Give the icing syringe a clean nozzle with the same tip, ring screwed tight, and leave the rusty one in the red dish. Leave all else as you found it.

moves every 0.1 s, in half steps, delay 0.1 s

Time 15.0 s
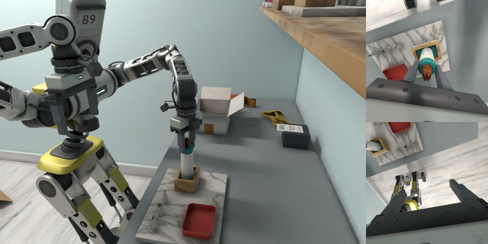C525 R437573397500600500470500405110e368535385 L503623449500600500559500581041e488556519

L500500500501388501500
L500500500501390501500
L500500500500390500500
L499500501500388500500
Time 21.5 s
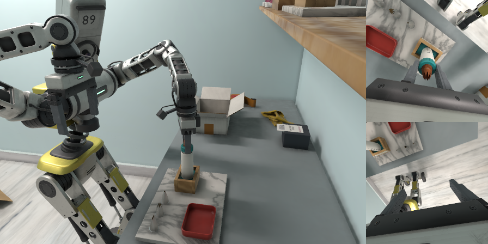C525 R437573397500600500470500405110e368535385 L503623449500600500468500595040e485551517

L500500500500388500500e482478489
L500500500499388501500
L500500500499390501500
L500500500500390500500
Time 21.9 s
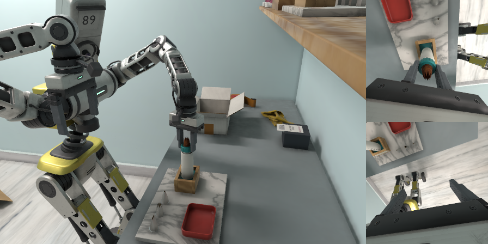C525 R437573397500600500470500405110e368536385 L503623449500600500408500539040e482546515

L499500499501396501512
L500500500500434500500
hold
hold
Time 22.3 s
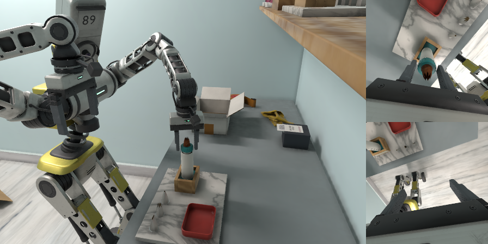C525 R437573397500600500470500405110e368535385 L503623449500600500400500490052e479544513

hold
hold
L500500500500542500500
L500500500500584500500
L500500500500600500500
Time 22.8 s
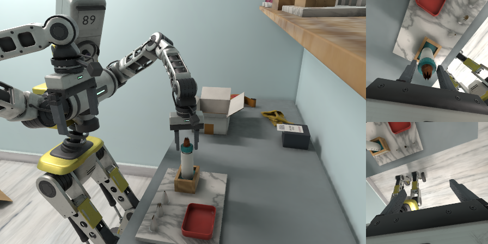C525 R437573397500600500470500405110e368535385 L503622449500600500400500503052e480545514

L500500500500602500500
L500500500500602500500
L500500500500602500500
L500502500500602500500
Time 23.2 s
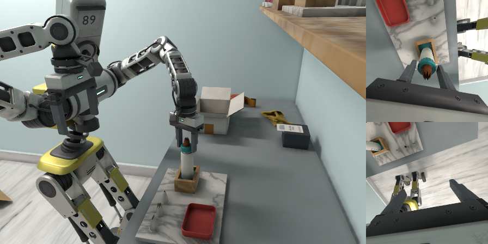C525 R437573397500600500470500405110e368535385 L503622449500600500437500577052e484550517

L500500500500602500500e510512505
L500500500500602500500
L500500500500602500500
L501502501500602500500
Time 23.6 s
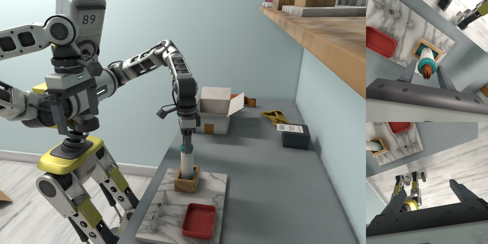C525 R437573397500600500470500405110e368535385 L503623449500600500509500600052e487553518

L500500500500602500500
L500500500500602500500
L500500500499602499500
L500500500500602500500
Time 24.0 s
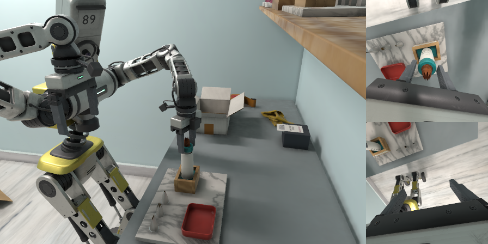C525 R437573397500600500470500405110e368535385 L503622449500600501569500573052e488556519

L500500500500602500500
L500500500500602500500e504510502
L500500500500602500500
L500500500500602500500
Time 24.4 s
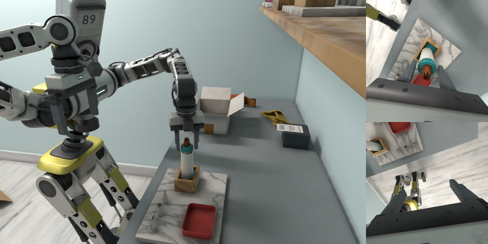C525 R437573397500600500470500405110e368535385 L503622449500600500600500504052e490559520

L500502500500602500500
L500500500500602500500
L500500500500602500500
L500500500500602500500
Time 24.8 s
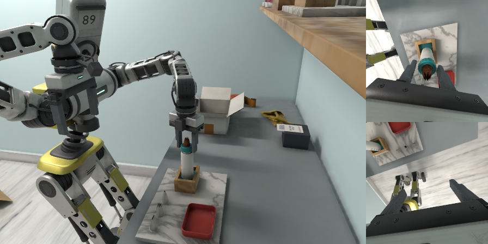C525 R437573397500600500470500405110e368535385 L503622449501600500568500427052e491563520

L500500500500596500500e501504501
L500500500500560500500
hold
hold
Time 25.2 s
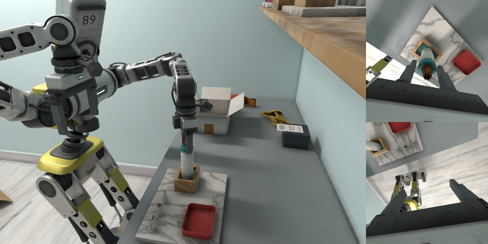C525 R437573397500600500470500405110e368535385 L503622449501600500520500402052e492564521

L500502500500500500460
L500502500500500500460
L500500500500500500460
hold
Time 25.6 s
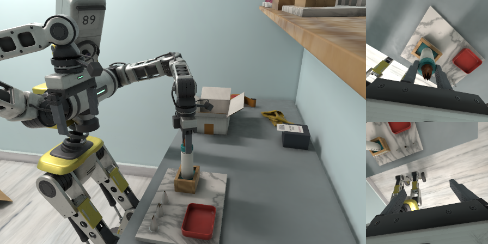C525 R437573397500600500470500405110e368535385 L503622449501600500519500402041e492564521

L500500500500492500500
L500500500500454500500
L500500500500412500500
L500500500500392500500
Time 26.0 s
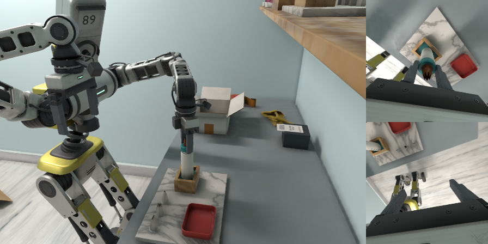C525 R437573397500600500470500405110e368535385 L503622449501600500551500414041e491563520

L500500500500388500500
L500500500500388500500
L500500500500388500500
L500500500500390500500e492480497
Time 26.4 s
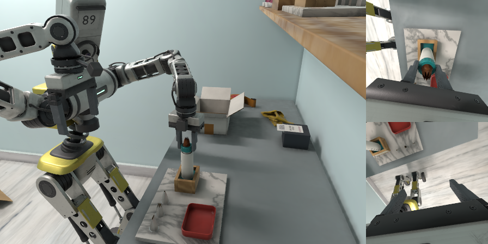C525 R437573397500600500470500405110e368535385 L503622449500600500598500480041e490561520

L500500500500390500500
L500500500500388500500
L500500500500388500500
L500500500500388500500
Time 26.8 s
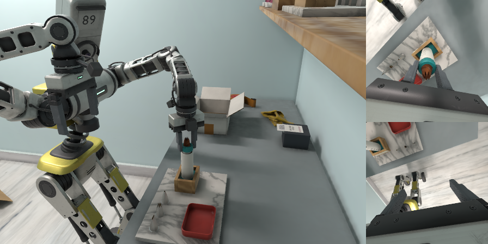C525 R437573397500600500470500405110e368535385 L503622449500600500586500551041e489558519

L500500500500388500500
L500500500500390500500
L500500500500390500500e488478492
L500500500500388500500
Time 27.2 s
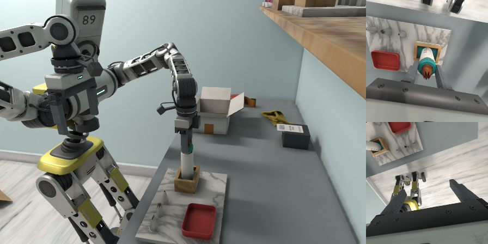C525 R437573397500600500470500405110e368535385 L503622449500600500520500598041e487554518

L500500500500388500500
L500500500500388500500
L500498500500388500500
L500498500500390500500
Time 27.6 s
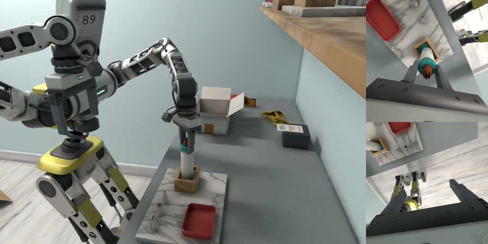C525 R437573397500600500470500405110e368535385 L503622449500600500440500580041e485550517

L500498500500390500500
L500498500501388501500
L500496500500396500500e478478485
L500490500500436500500
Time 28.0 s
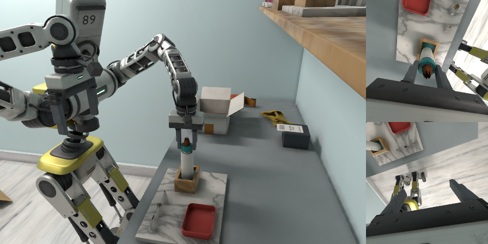C525 R437573397500600500470500405110e368535385 L503622449500600500401500510041e481546515

L500482500500478500500
L500486500500496500500
hold
hold
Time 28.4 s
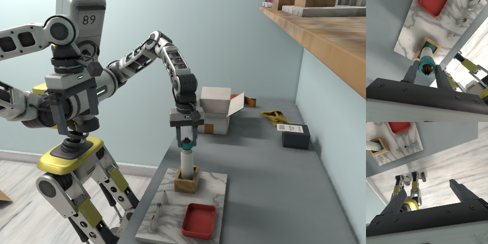C525 R437573397500600500470500405110e368535385 L503619449500600500400500491041e479543514

hold
L500470500
L500438506
L503432530
L506446557
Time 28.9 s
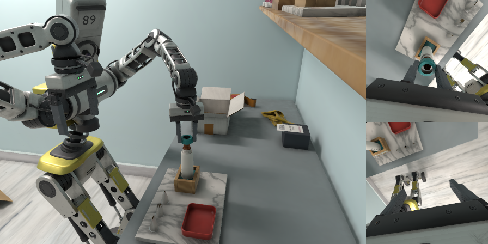C525 R437573397500600500470500405110e368535385 L503611450500600500400500491041e477538517

L509470584
L511494601
L512506608
L512506605
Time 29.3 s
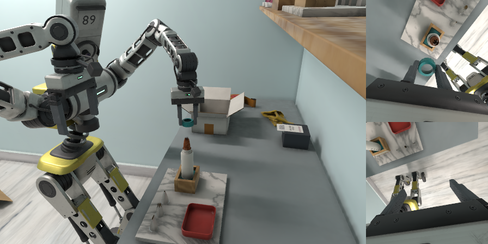C525 R437573397500600500470500405110e368535385 L505606469500600500400500491041e478532536

L511504595
L509504581
L505502547
L501500516
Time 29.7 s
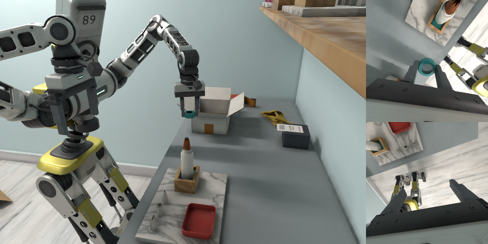C525 R437573397500600500470500405110e368535385 L507607489500600500400500491041e477530551

L500500500
hold
hold
R501500501
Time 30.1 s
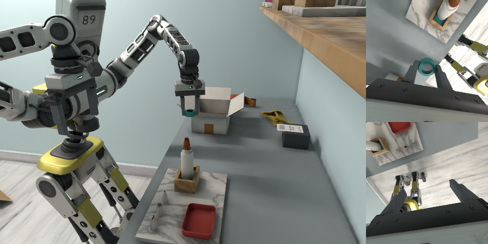C525 R437573397500600500470500405110e368535385 L507607489500600500400500491041e477530551

R504500504503498497500
R507502507505496493500
R512502511508496490500
R516500515511494488500e500522482
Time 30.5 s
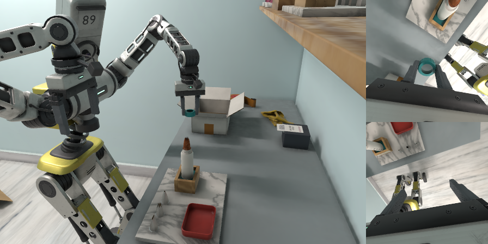C525 R438573398502600502471503404110e368536385 L507607489500600500400500491041e477530551

R519500521515492484500e500530476
R521498524518492481500e500534476
R523494528520490477500e500538476
R524490532523488474500e500544473
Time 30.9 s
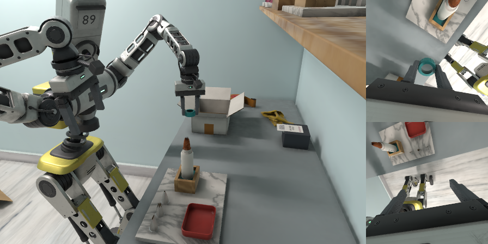C525 R442573402513598513477516404110e368542380 L507607489500600500400500491041e477530551

R527484535525488472500e501550472
R525478537528490469500e503558470
R522470539531490466500e501564472
R518462538534488463500e503570473
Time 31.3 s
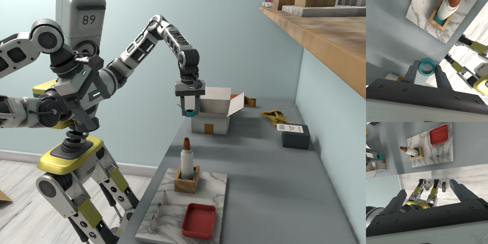C525 R448570410532589532491537407110e368553374 L507607489500600500400500491041e477530551

R514454536537488461500e503576476
R508444533539490459500e510582478
R500434527543492458500
R495428515546494456500
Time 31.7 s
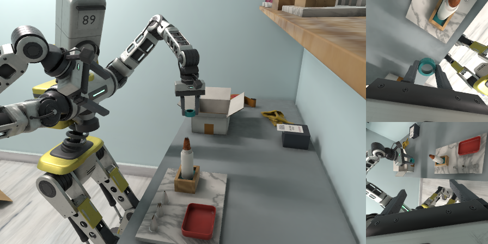C525 R451558419552560560516563424110e370574368 L507607489500600500400500491041e477530551

R506414492546508453500
R520466474531516480500e516562497
R522548477509508516500e521546497
R520600490495496534500e527538497
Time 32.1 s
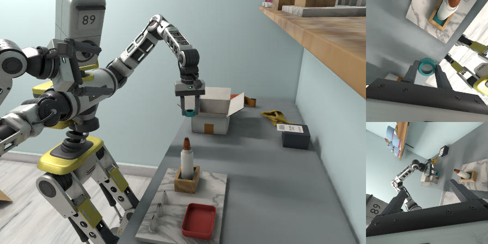C525 R452546417566529569529576441110e372586367 L507607489500600500400500491041e477530551

R516614497491492538500e528534499
R510614505488490540500e531530499
R504610510487488542500e537528499
R499606514482488540500e540526499
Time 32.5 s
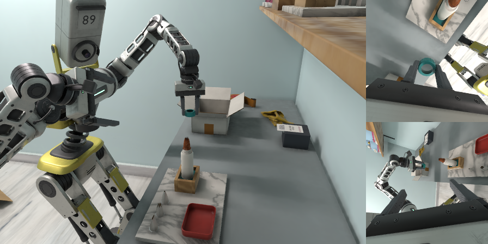C525 R456569416552549570510578438110e378594367 L507607489500600500400500491041e477530551

R495602515481486539500e537522499
R499586517483486535500e547518501
R525554518493492525500
R550526522501496516500
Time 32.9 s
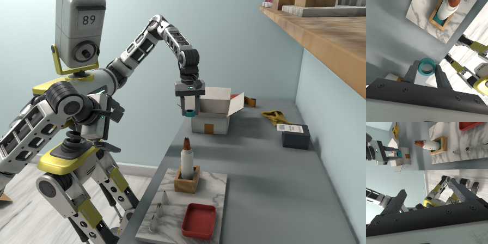C525 R456592420526570566495570428110e391600367 L507607489500600500400500491041e477530551

R561514529502498511500e580506508
R559510536498498510500e580496511
R557510540494498511500e580488514
R555510542488498511500e576478515
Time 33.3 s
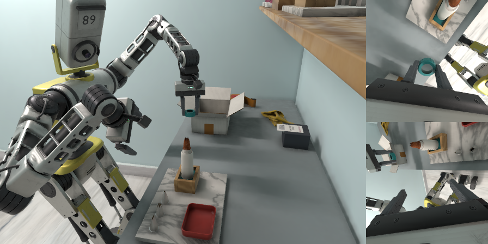C525 R469595427518573566490568428110e410600370 L507607489500600500400500491041e477530551

R552510542484498509500e573470518
R546508542483498508500e567468520
R542508538480498507500e564458523
R538510533476500506500e556456523
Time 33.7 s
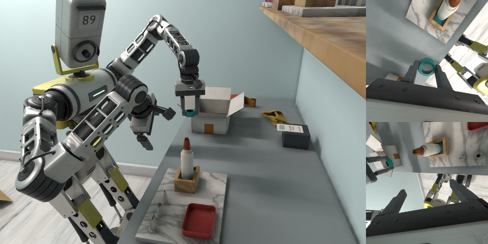C525 R478597435511580559487560421110e422595373 L507607489500600500400500491041e477530551

R535510527476502503500e548456524
R533506524476502503500e544454525
R529504520476504503500e537456523
R526504514476504500500e531458523 Le500500500
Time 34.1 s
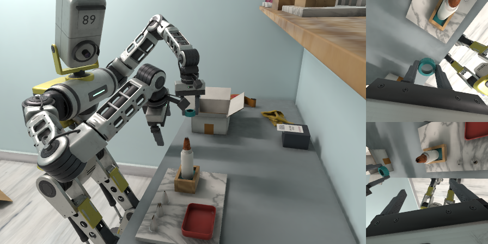C525 R486599442508590543484543411110e433585379 L507607489500600500400500491041e477530551

R524504508477504499500e523460520
R521502505479504498500e522462521
R518500505482504498500e517464519
R515500502485504498500e516474518
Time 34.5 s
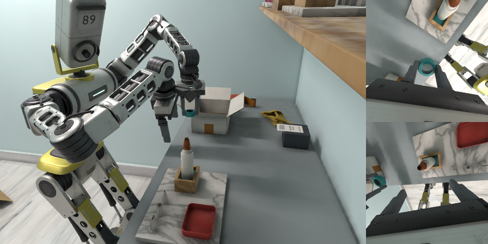C525 R492600444510596526482527406110e439576384 L507607489500600500400500491041e477530551

R511500501487504498500e509476513
R508500500490502498500
R506500500493502498500
R504498499
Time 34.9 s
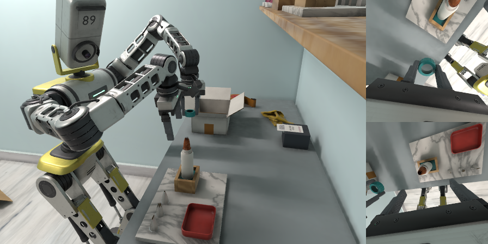C525 R494600444511598516480518404110e441571387 L507607489500600500400500491041e477530551

hold
R500500500
hold
hold
R522522512490500509460
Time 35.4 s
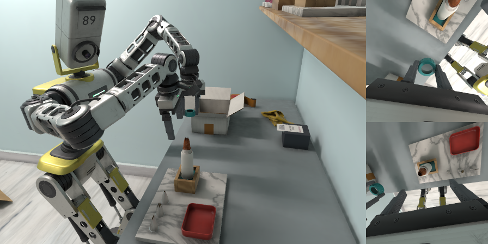C525 R495600444512598514479517404110e442570387 L507607489500600500400500491041e477530551

R543546523481500517460
R544568525479500516460
R528580516485500511500
R514572506493500504500
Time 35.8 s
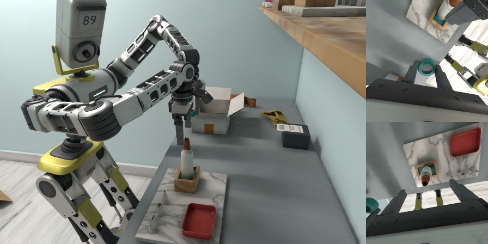C525 R502611449501600502478502402110e450571397 L507607489500600500400500491041e477530551

R504556502
R500530500500500500460
R500510500500500500472
hold
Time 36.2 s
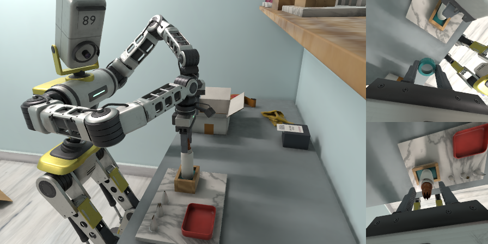C525 R503621449500600500478500402045e452577399 L507607489500600500400500491041e477530551

R500500500500500500460
R500500500500500500460
R500500500500500500490
R500498500500500500490
R500498500500500500490
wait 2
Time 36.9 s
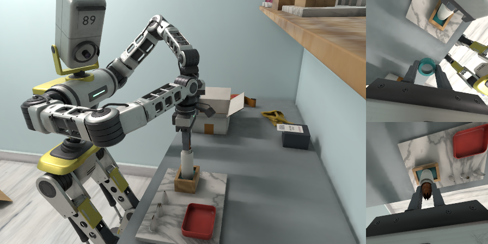C525 R503621449500600500478500402024e452577399 L507607489500600500400500491041e477530551

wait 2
R500474494
R502454482
R507468448
R513496416
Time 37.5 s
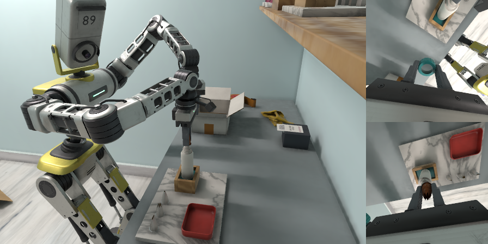C525 R504615446500600500478500402024e452574399 L507607489500600500400500491041e477530551

R516516402
R518526403
R514538409
R513550416
